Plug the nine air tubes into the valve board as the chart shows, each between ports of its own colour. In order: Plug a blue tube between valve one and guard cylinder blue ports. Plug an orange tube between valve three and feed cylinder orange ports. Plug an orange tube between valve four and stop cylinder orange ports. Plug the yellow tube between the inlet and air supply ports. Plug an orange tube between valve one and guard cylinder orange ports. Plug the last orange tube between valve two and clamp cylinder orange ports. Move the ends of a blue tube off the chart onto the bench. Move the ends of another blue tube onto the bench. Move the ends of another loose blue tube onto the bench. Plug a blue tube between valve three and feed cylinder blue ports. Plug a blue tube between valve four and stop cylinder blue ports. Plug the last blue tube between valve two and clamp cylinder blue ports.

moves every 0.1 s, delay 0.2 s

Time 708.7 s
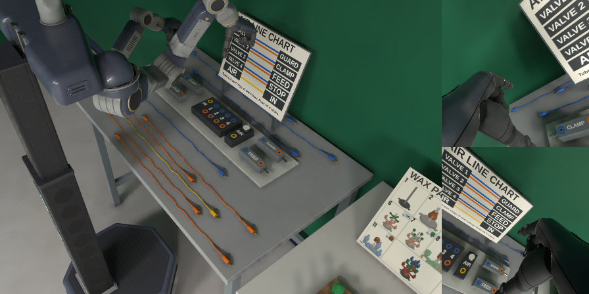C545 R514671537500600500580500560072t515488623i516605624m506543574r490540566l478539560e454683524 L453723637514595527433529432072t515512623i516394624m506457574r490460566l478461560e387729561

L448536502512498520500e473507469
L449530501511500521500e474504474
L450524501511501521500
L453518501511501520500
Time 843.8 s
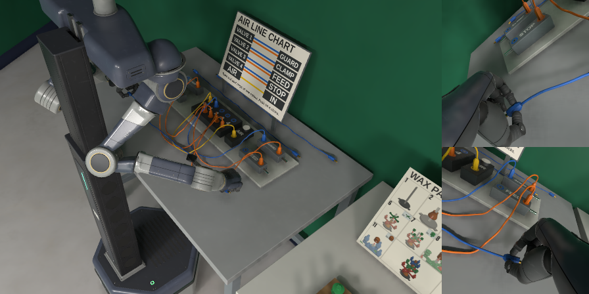C545 R504775474494598519579493560003t516533624i516558625m507544567r490542560l479541554e413717455 L398779615506600504420507440003t518467606i518441607m507456567r490458560l479460555e354713527

R500505500t501508498l500501498 L500505499
Lr500501500
Ri501492498m500500498r500500498 Ll501500500
hold
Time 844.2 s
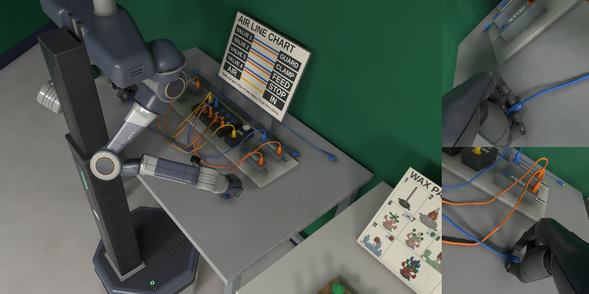C545 R503780473489598514580500560002t516534624i516558626m506544566r490542558l479541553e415719454 L397784614500600500420500440003t518467606i518441607m507456567r490458560l478460554e355715529

Rt501508497l500500499
Rt501505498i501495498 Lt500499500i500501500
Rt500501500i500499500m500500501r500500501l500500501 Lt500499500
Rt500499501i500501500r500500501l500500501 Lt500501500i500499500l499500500
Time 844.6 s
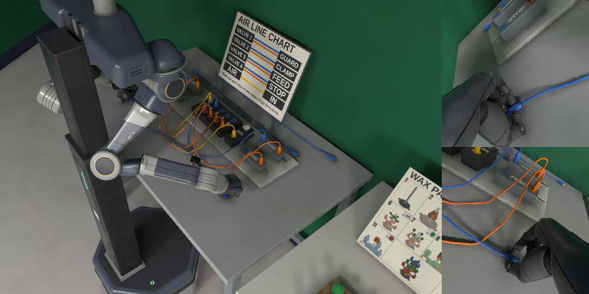C545 R504780473489598514580500560002t516534624i516558626m506544564r490542557l478541552e415719454 L397784614500600500420500440003t518467606i518441607m507456567r490459560l479460554e355715529

Rt500497500i500503500 Lt500503500i500498500
Rt500496500i499503500 Lt500505501i500496499
Rt500494499i499507499m500500501r500500501l501499501 Lt499507500i499493500m500500501r500500501l501500501
Rt499493500i499508499m500501503r500498503l501498503 Li499493500m500500504r500500502l501501502
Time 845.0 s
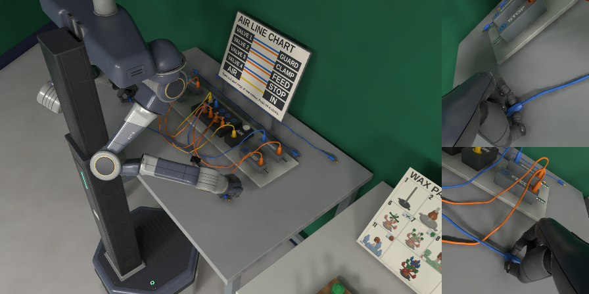C545 R503780473489598514580500560005t516532625i516560626m506544565r490542558l478541553e415719454 L397785614500600500420500440005t518468606i518440608m507456567r490459560l478460554e355715529

Rt499495500m500499507r500497504l500499502 Lm500501505l501501504
Rt499498500i500503500r500498504 Lm500500505r500500502l500501504
Rr500499503l500500502 Lr500500502l500500502
R500498500m500500502 L500498501r500500502l500500502
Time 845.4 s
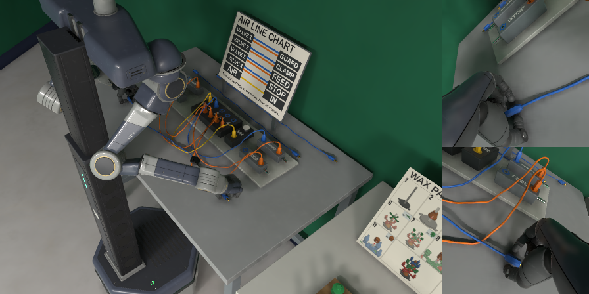C545 R503780473489598514580501560016t515525624i515569625m506544570r490540561l478540555e415719454 L397784614500600500420500440016t517475606i517432608m507457572r490459562l479461557e355715529

R500492500m500500502r500500502 L500492501m500500501r500500502
R500483501m500500502r500500502l500500502 L500484500r500500502
R500475501 L500475500
R500473500l500500502 L500472500r500501501
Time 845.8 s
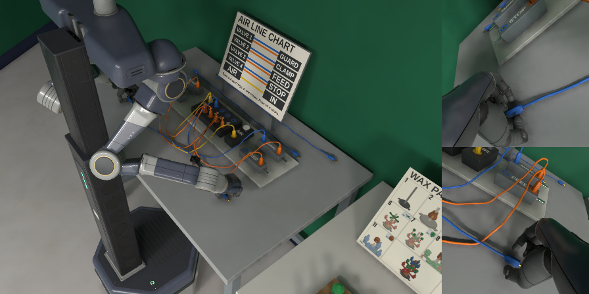C545 R503779473489598514580500560016t515525624i515569625m506543573r490539564l478540557e414718454 L397783614500600500420500440016t517475606i517432608m507456574r490459564l478461559e355715529

R500478500r500501501l501499502 L500478500
R500486500 L500487500
R500494500 L500494500
hold
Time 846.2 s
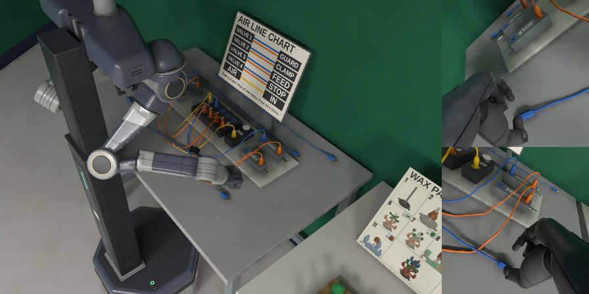C545 R503767473489598514580500560016t515525624i515569625m506543574r490540566l479539559e413717453 L397772614500600500420500440016t517475606i517432608m507456574r490460566l478461560e353712528

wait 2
Rt500497501i500503501
Rt499487502i499514502
Rt500474502i500527501
Rt500469499i500530498
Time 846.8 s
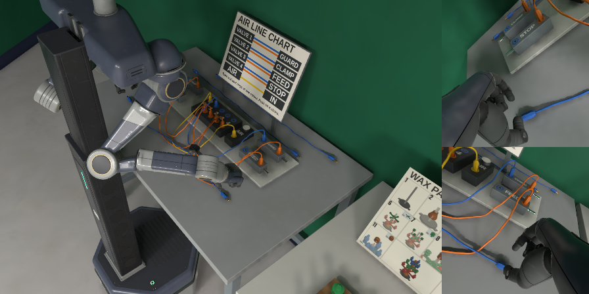C545 R503767473489598514580500560018t515524625i515571626m506543574r491540566l479539560e413717453 L397771614500600500420500440016t517475606i517432608m507456574r490460566l478461560e353712528

Rt501475496i501522496
hold
Rt500494498
Ri500504499
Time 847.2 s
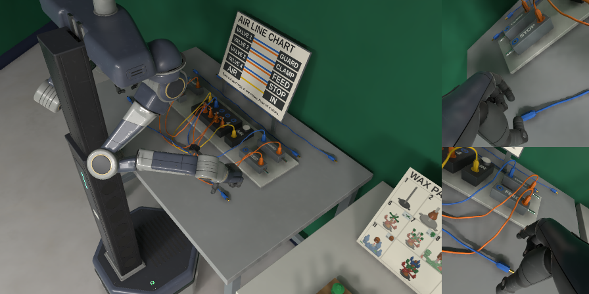C545 R503767473489598514580500560064t515494625i515601625m506543574r491540566l479539560e413717453 L397771614500600500420500440016t517475606i517432608m507456574r490460566l478461560e353712528

hold
hold
hold
R501494500t500506502i500498501 L500494500
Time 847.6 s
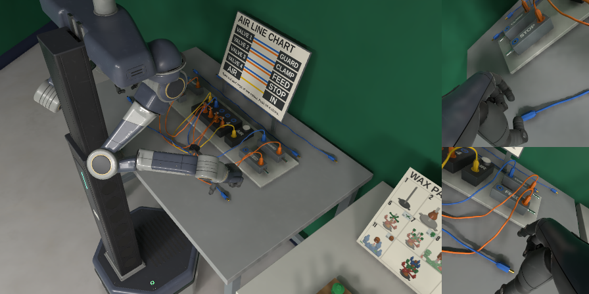C545 R503767473489598514580500560071t515488623i515605624m506543574r491540566l479539560e413717453 L397771614500600500420500440016t517475606i517432608m507456574r490460566l478461560e353712528

R501486500t500516502i500490502 L500486501t500499500
R502476499t500516499i500489502 L501476501
R503470500500500499500i500488501 L503468502501500499500
R510471503499501497500t500507493 L511468506503500498500
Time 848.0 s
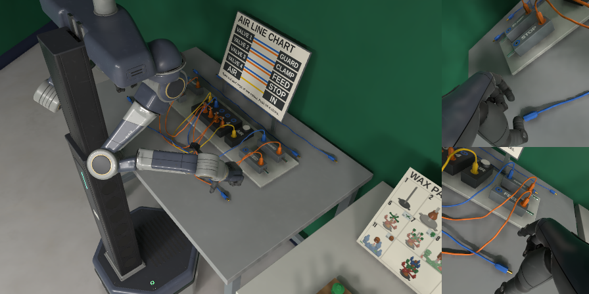C545 R503764473489598514580500560064t515494625i515602625m506543574r491540566l479539560e414717452 L397768614500600500420500440016t517475606i517432608m507456574r490460566l478461560e353712528

R519475508499503494500t501510487i500498498 L521474512506501497500
R530483514498504490500t501510485i500495490e514512501 L532481520509501495500
R539490519497506486500t501511488i500491485 L540486525511501494500
R543493521497507485500t501512494i501490483 L543489527513501494500
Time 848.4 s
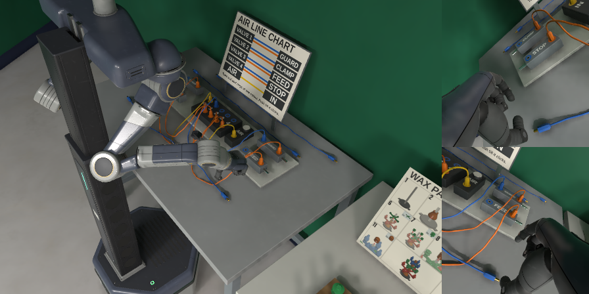C545 R508751474495599513581497558042t515509618i515589626m506543574r491540566l479539560e417718451 L402755617503600505420505441015t517474606i517432608m507456574r490460566l478461560e353714530

R543494522497506484500t501508498i501491489 L544490527513501493500
R543494522497506483500i501490496 L544490526513501493500
R544495521497507484500t500500499i501491499 L543490526513502493500
R544496521497506485500t500499500i501495500 L543494528510501495500
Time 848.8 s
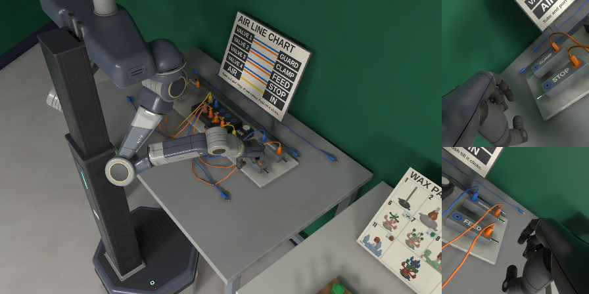C545 R527748483517598508584482551022t517523606i516577608m506543574r491540566l479539560e426726455 L421749629513597523420524444015t517474606i517432608m507456574r490460566l478461560e359724538

R544497522496505487500i501497500 L543499529505500497500
R545501522493504492500t500502500i500499500 L542505531499500500500
R546505523491503497500t500501500i500496499l500500499 L541510533494500503500
R546508523490502501500t500502500i499500500l500501500 L541512534491500505500
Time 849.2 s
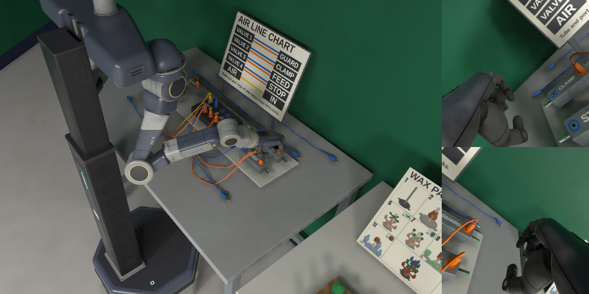C545 R548745491538593500583466545018t517523606i517569608m506543574r491540566l479539560e437735466 L441746641520591535422537450015t517474606i517432608m507456574r490460566l478461560e372734550

R546510523490501505500t500502499i500497499l500500499 L541513533490500506500
R545511523490501506500t500501500i500501500l500500501 L541513533490500505500
R544511522489500506500i500501500 L541512533490499505500
R544510522489500506500 L540512533491499505500
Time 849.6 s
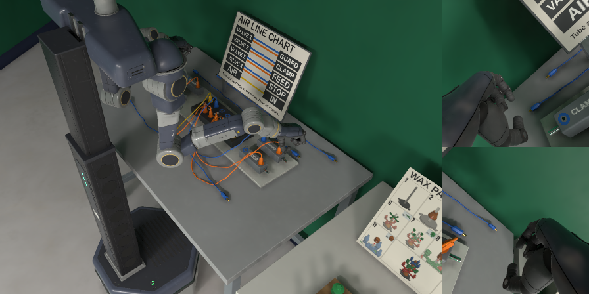C545 R571749502535592485585476547014t517526606i517566607m506543574r491540566l479539559e465739498 L463753657512597521419522446015t517474606i517432608m507456574r490460566l478461560e407739572

R545509522489500505500 L540512531491500505500
R544510522489500505500 L538513526491500505500
R543512522490500505500 L536514518493499504500
R537516518492498504500 L531517502496499502500
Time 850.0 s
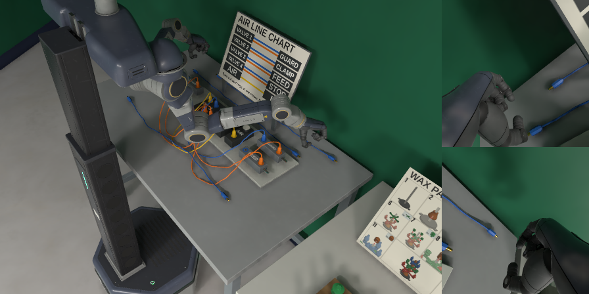C545 R591754511526592470587492549015t517526606i517568607m506543574r490540566l479539560e485728514 L481759670504600506418507443015t517474606i517432608m507456574r490460566l478461560e428729589

R530522512495495502500 L527519487498500501500
R521528506499493500500 L523519477
R514531502502492499500 L520518473
R508526500503493499500 L514514478
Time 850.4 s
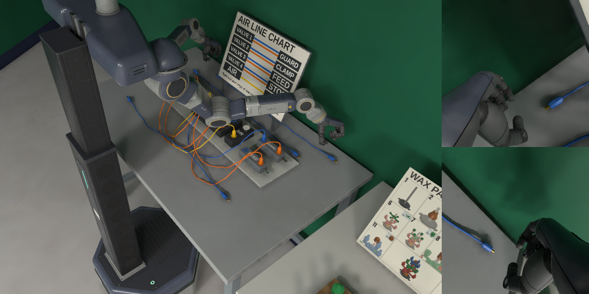C545 R607762518522590461585502553015t517526606i517568607m506543574r490540566l479539560e499720516 L495767669500600499418499443015t517474606i517432608m507456574r490460566l478461560e433726590

R505517500502495499500 L509509487
R501509500501497500500 L504505494
L500502498
hold
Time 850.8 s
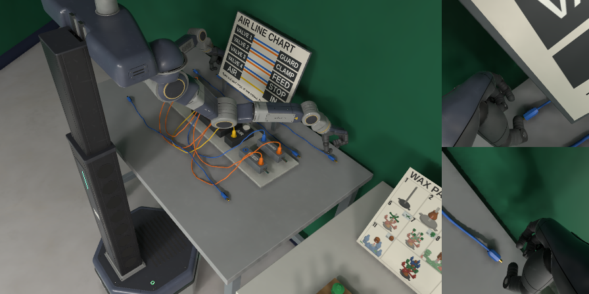C545 R611772519525591466580500560015t517526606i517568607m506543574r490540566l479539560e502719513 L501773661500600500418500443015t517474606i517432608m507456574r490460566l478461560e432728586

hold
hold
hold
R498499499 L498499499
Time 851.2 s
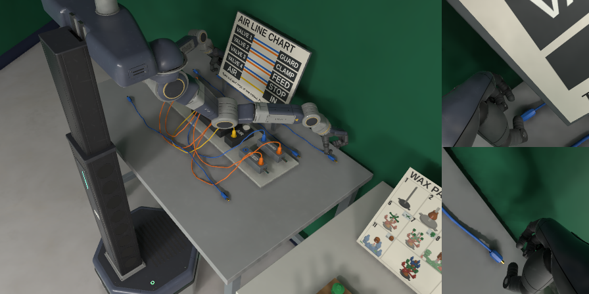C545 R611772518525591466579500561015t517526606i517568607m506543574r490540566l479539560e502719513 L501773661500600500418500443015t517474606i517432608m507456574r490460566l478461560e432728586

hold
R498498499 L498499499
hold
hold
hold
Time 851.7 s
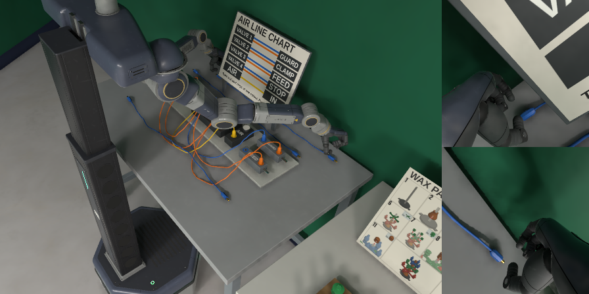C545 R611772518525591466579500561015t517526606i517568607m506543574r490540566l479539560e501720513 L501773661500600500418500443015t517474606i517432608m507456574r490460566l478461560e432728586

R499506499 L499505500500499500500
R499513499 L499512499500498500500
R498518500 L499518498500497500500
R498521500 L499520499501497499500
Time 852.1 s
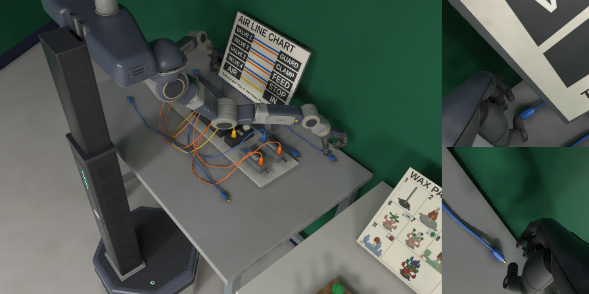C545 R611775518525591466579500561015t517526606i517568607m506543574r490540566l479539560e502720512 L501776661500600499419499442015t517474606i517432608m507456574r490460566l478461560e431729586

R499519499 L499518499
R499514499 L499514499500499500500
R499509500 L499509499500499500500
R498505500 L499504500
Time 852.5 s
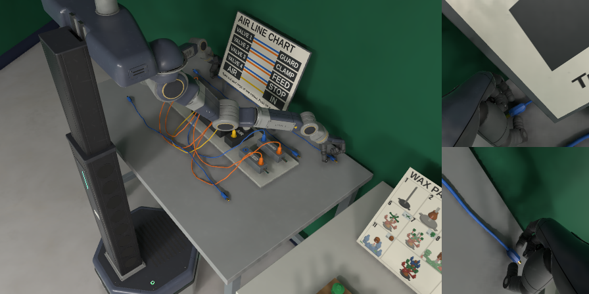C545 R611784518525591466579500561015t517526606i517568607m506543574r490540566l479539560e503720510 L501784661500600500421500439015t517474606i517432608m507456574r490460566l478461560e430729586

L499502500
hold
Ri500501502
hold
Ri500502502
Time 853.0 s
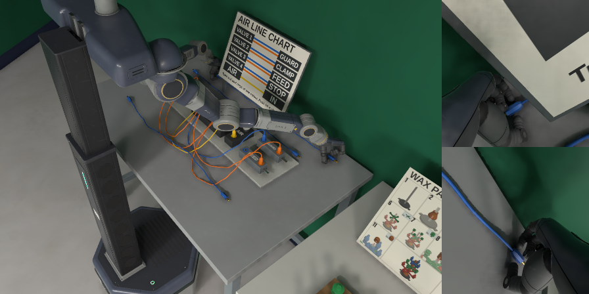C545 R611784518526591467579500561014t517526606i517567607m506543574r490540566l479539560e504719510 L501785661500600500421500439015t517474606i517432607m507456574r490460566l478461560e430729586

Ri499502502
Rt500505500i500496501 Lt500495500i500505501
hold
Rt501504500i501496500
Rt501502500i501495500 Li501505500
Rt500502500 Li501505500
Rt500502500i500496501 Lt501499500
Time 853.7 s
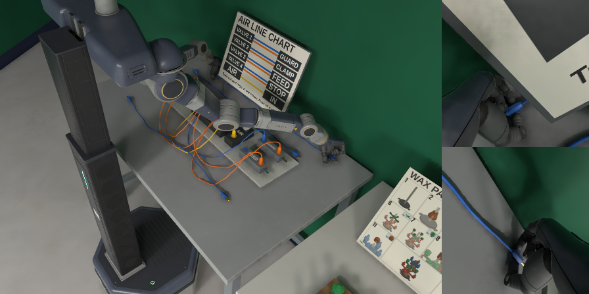C545 R611784519526591467579499561009t517530606i518564607m506543574r490540566l479539560e504719510 L501785661501600500421501439009t517470607i518436608m507456574r490460566l478461560e430729586

Rt500502500 Lt501497500
R497503499t500503500 L499500499t501496500
Rt501505497i501495497m500500499r500500499l500500498 Lt501495497i501506497m500500499r500500499l500500499
Rt501511494i502489494m500500497r500500497 Lt501490494i502511494m500500497r500500497l501500497
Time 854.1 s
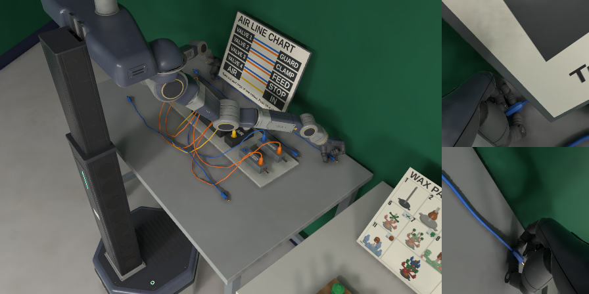C545 R611784519526591467579499561005t517532606i518561607m506543574r490540566l479539560e504719510 L501785661500600500421500439005t518468607i519440608m507456574r490460566l478461560e430729586

Rt502513492i503486492l501500497 Lt501489494i502513493
Rt501510495i502488494m500500497r500500497 Lt501491496i502510495m500500497r500500497l501499497
Rt501511495m500500497r500500497l501501497 Lm500500497r500500497l501499497
Rt501509496i502489495m500500497 Lt500493497i501508496m500500497
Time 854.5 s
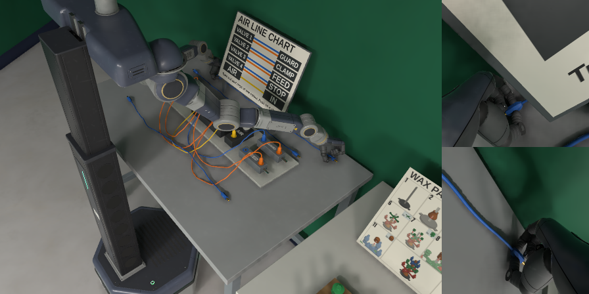C545 R611784518526591467579500561002t518535605i518560606m506543571r491540564l479539558e504719510 L501785661500600500421500439002t518466605i519442607m507456572r490460563l479461557e430729586

Ri502490496m500500497r499500497l500500498 Lt500495498i500507497m500500497r500500497l500500498
Rt501507497m500500497r499500497l500500498 Li500506498m500500497r500500497l500500498
Ri501491496m500500497l500500498 Lt501497499i501505498m500500497l500500498
R497501499t500505498i501492497m500500497r500501497l500501498e501496503 L499497500t501498499i501504498m500500497r499499498l500499498e504496499
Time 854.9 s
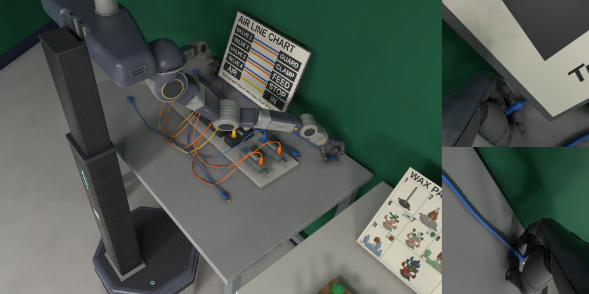C545 R611784518526591467579499561001t518535605i519559607m507543568r490540560l479540555e504719510 L501785661500600500421500439002t517466606i518442607m507456568r491460560l479460554e430729586

R497494499l500501498e501490503 L500491500t500499499e504489499
R497485499t500505498i501493497m500501498e500483501 L500482500m500499499r499498500e502482501
R498478499t500502499i501496498r500501499l500501498e501479500 L499478499i500503498m500500501l500500501e501478501
R498479499t500499500i500498499r500502500l500501499e502478499 L498480499t500499500i500503499r500499501e501478501
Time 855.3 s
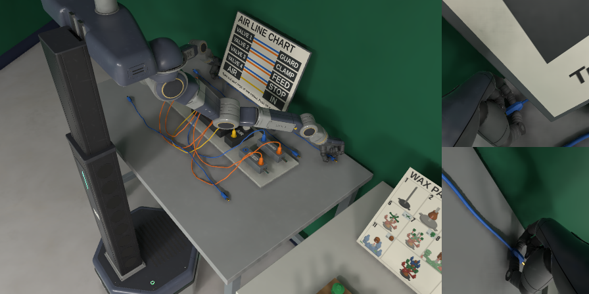C545 R611783518525591467579500561002t518534605i518559607m507543564r490541557l478541552e503716511 L501783661500600500421500439003t518466606i519441608m507456564r490459557l479459552e431726585

R498485499m500500502r500501501l500500501e502483499 L498486500m500500502r500500501e501483502
R499493499i500498499m500500503r500500502l501499502 Lt500499499i501505498
Rt500501500r500499502l501499503
Rm500500502 Li501504498
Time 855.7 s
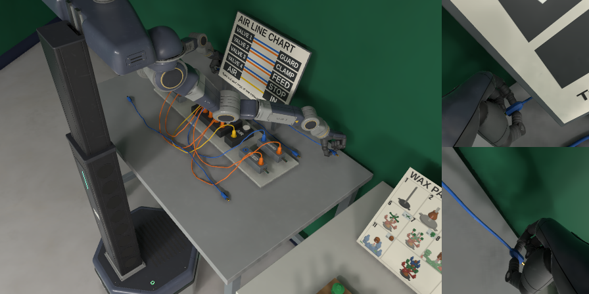C545 R611775518526591466579500561004t518533606i518559607m507544564r490542557l478541552e504709510 L501775661500600500421500439004t518467607i518441608m507456566r490458559l478459553e431719585

Rt500503499i500497499l500500501
hold
Lr500500501l501500501
hold
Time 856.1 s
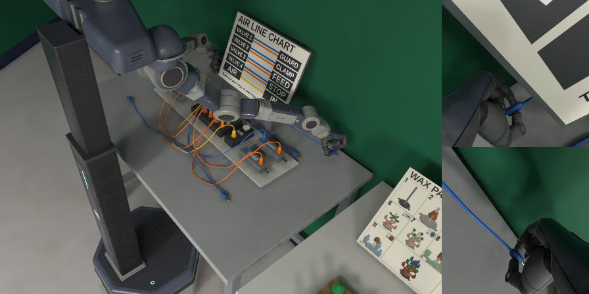C545 R611775518525591466579500561004t518533606i518559608m507544567r490541559l479540554e504709510 L501776661500600500421500439003t518467606i519441608m507456566r490459559l478459553e431719585

Lm500500501
Rt500502499
Rr500500501
hold
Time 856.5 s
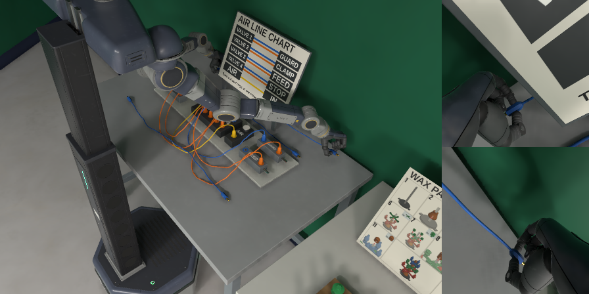C545 R611775518525591466579500561004t518533606i518559608m507544567r490541559l478540554e504709510 L501776661500600500421500439003t518467606i519441608m507456567r490459560l479459554e431719585

Rm500500501
R498498500 L499498500
R498496505501500498500l501500501 L501496504501500499500
R498492510502500497500 L503492510502500498500t499500500
R497485517505499497500 L505485516503500496500
R497478522508498497500 L506478520504501493500
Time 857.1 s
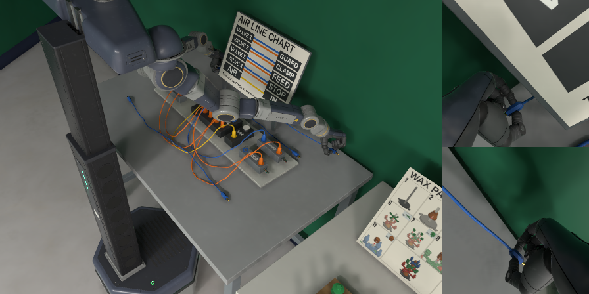C545 R611775520527591467579498561004t518533606i518559608m507544568r490541560l479540554e503710511 L501775662501600501421502439003t518467606i519441608m507456567r490459560l479459554e431719585

R498472519512498498500 L504472518504501491500
R499467514516497500500 L502468515504501490500t500498499
R500466512518496501500 L501467511503502489500
R501465510519496501500i501496498 L500466510503502489500
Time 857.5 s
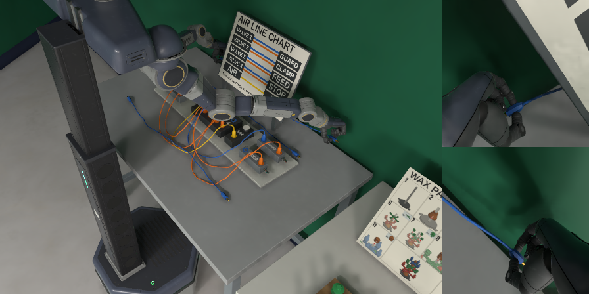C545 R611764529531593482578486562004t518533606i518559608m507544568r490541560l479540555e499711513 L505764670512599506421513440004t517468607i519442608m507456567r490459560l479459554e433717589

R501465509519496501500t500503499m500500499r500500499l500500499 L500466510503501489500
R501465510518496501500i501495498m500500498r499501498l500500498 L501467510503501488500
R501466510518496501500t500504499m500500497e511489503 L501467510503501488500
R501466510519496501500t500502499i500497498r500501498l500501498 L500466510504501489500
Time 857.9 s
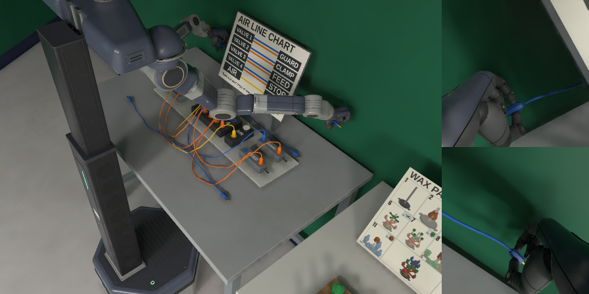C545 R611749535531595510574470560004t517533606i519559607m507544567r490541560l479540554e501710513 L506749675529595510423529443004t517467607i519442608m507456567r490459560l479459554e432717590

R500463509517497500500i500498499m500500499l500501500 L500464509504501490500
R499461507513499498500m500500502r500500501l500500501 L500460507505500490500
R499455505508501494500r500499502 L499454504507499492500
R499450502503504490500 L499450501509498494500e508497498
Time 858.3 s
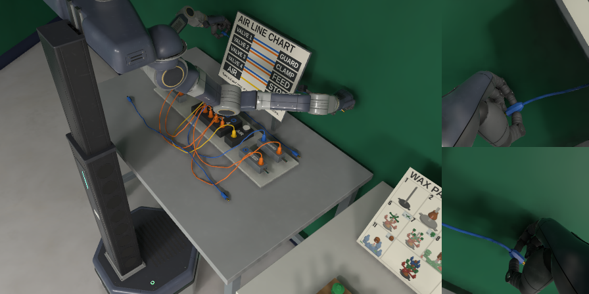C545 R612733540530589536571454554004t517533606i518559608m507544565r490542558l478541553e504707514 L508734680544588515429545446004t517467607i519442608m507456567r490459560l479459554e432716592

R498447500500506488500 L499447500509496496500
R498446500499507488500e492497514 L499446499509496496500
R498446500499507487500e494494514 L499446498510496496500
R499446500498507487500 L499446499510496496500
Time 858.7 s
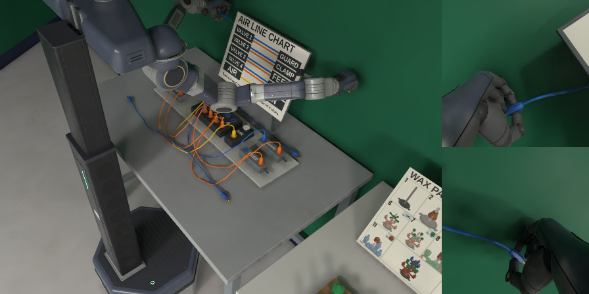C545 R613708541548580535565441547004t517533606i518559608m507544567r490541560l478541554e501706520 L508708681551580530436559450004t517467607i519442608m507456567r490459560l479459554e435715591

R499446499498507488500 L499446499510496496500
R498447499499507487500 L499447498510496496500
R493453496499508486500 L495453495508497496500
R487460492499508486500e489502508 L488460491506498497500
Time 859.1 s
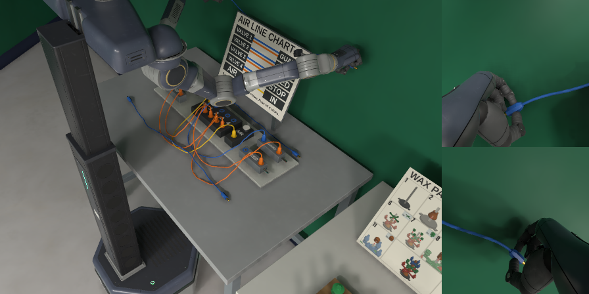C545 R613687541564572528559431543004t517533606i518559608m507544567r490541560l478541554e500704524 L508687682553573543442569456004t517467607i519442608m507456567r490459560l479459554e438712592

R478472486499508485500e481513502 L479471485503500497500
R471484480500508484500e473524493 L472481479499502497500
R467495477501506486500 L468493476498504498500
R467505476501504489500 L467504475497504498500e487513490
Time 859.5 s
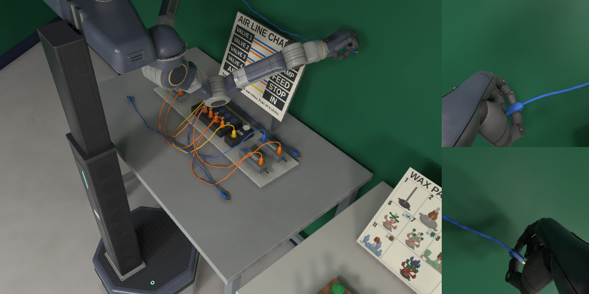C545 R605671535583553517545419537004t517533606i518559608m507544567r490541560l478541554e491709525 L500670676557567548447574460004t517467607i519442608m507456567r490459560l479459554e440711592

R468520476500500494500i501496498m500500501l501500501 L469519476497503498500
R470532475500497499500t501503499l501500500 L470531476497503499500
R471538475501495501500m500500499r500501499 L470538477497503500500
R471540475501494502500m500500498r500501498l500500499 L470540477497504500500
